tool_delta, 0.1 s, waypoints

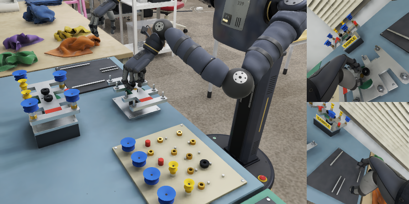R -214 361 1186, 0 100 0, -87 0 -50, 59, tips 15 10 125, 24 83 126, 6 84 126, -10 40 66, -21 39 60. L -64 463 880, 0 100 0, 87 0 50, 22, tips 15 -28 124, 24 -65 126, 6 -66 125, -9 -41 66, -21 -39 59. Base. Camera 547, 0 52 85, 100 -1 0

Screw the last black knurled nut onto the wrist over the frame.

R499500500499500500501t500499500i500500500m500500500r500500500l499500499 L501500500499500500513t500507500i500493500m500493500r500500500l500500500 B500500500
